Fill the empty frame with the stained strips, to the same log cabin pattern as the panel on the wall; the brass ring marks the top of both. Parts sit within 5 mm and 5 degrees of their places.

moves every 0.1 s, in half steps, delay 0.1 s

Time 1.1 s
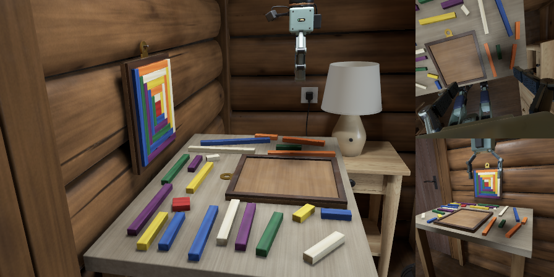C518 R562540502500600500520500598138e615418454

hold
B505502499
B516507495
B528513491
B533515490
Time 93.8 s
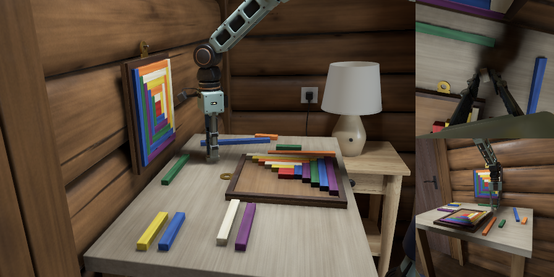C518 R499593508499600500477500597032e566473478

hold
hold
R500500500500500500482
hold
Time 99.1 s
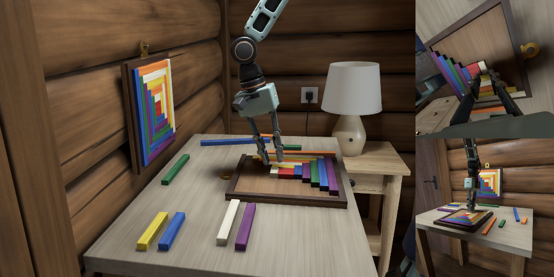C518 R540586475524597494410525537026e577449475

R517498544509534505500
R517500544509534505500
R517500544510534503500
R518500542509534505500
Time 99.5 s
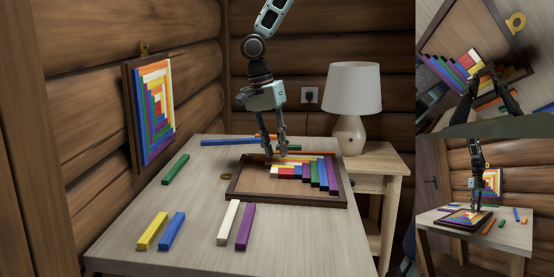C518 R544585484519598495422518560032e581446476

R518500542509534505500
R520500543507534504500
R517500544507534504500
R517500544506536506500
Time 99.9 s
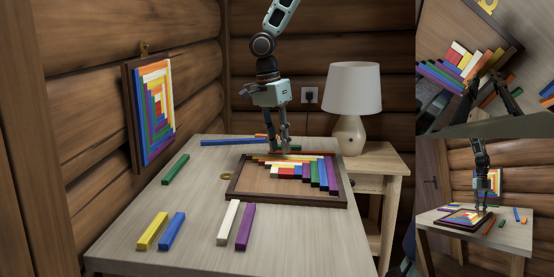C518 R548585493515599496440512579032e585444478

R517500544506536506500
R517500544506534506500
R517500544506534506500
R518500542504534505500
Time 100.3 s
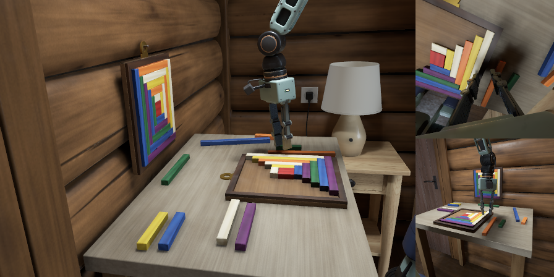C518 R552585503510599497462506592032e588443480

R517500544504534505500
R518502542504534505500
R520502543504536505500
R517502544503536506500
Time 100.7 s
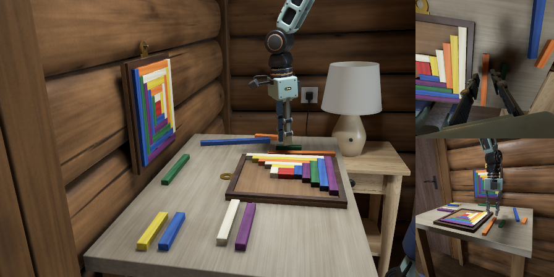C518 R556585512506600498487502599032e591443482

R516502543503534506500
R516504538502530505500
R512506532503526504500
R508508523501518503500
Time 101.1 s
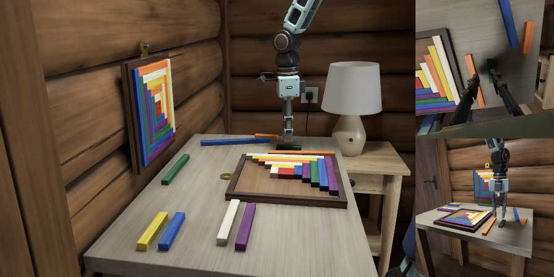C518 R559586521501600499513501599032e595445486

R506508515501510503500
R505504507502506501500
hold
R498500499500500500500
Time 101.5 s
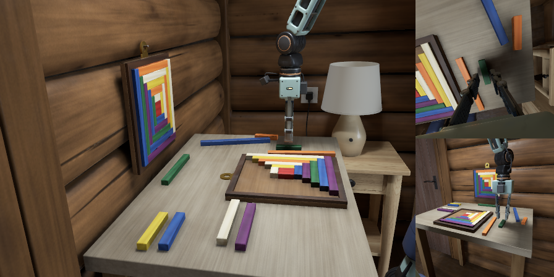C518 R561587525499600500523500597032e595446487

hold
R500502500
R501512498
R501522498
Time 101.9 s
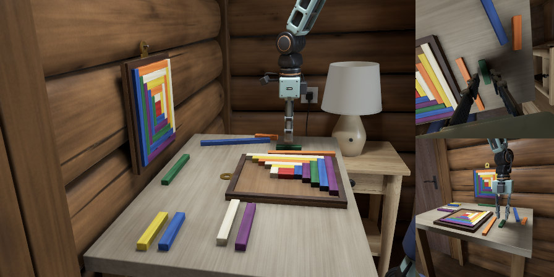C518 R561587525499600500523500597032e595446487

R500526500
R499522502
R500516500
R500510500
